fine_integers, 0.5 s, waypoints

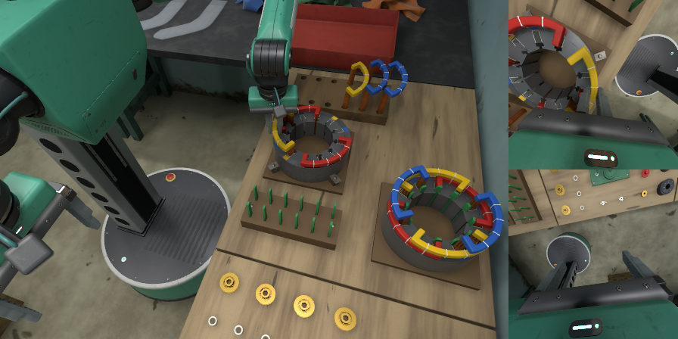R 373 -397 361, 0 0 -100, 0 -100 0, 110. L 491 98 120, 0 0 -100, -96 -28 0, 13. Base. Camera 679 -437 729, -26 53 -81, 94 32 -9
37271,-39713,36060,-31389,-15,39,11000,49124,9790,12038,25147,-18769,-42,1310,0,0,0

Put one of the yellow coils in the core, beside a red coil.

37236,-39770,36047,-31397,-15,22,11000,49102,9770,10792,25098,-18899,-73,8,2,-1,-2
